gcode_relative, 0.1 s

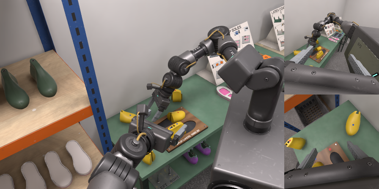R 511 -314 127, 43 34 -83, 62 -79 0, 93. L 297 42 475, -10 -94 -33, -99 13 -9, 110. Base. Camera 97 551 1019, 36 -69 -62, -91 -41 -8

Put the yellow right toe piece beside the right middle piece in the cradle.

T1 G91 G1 X19.8 Y-4.0 Z0.1 A0.9 B-1.7 C-3.5 S92.8
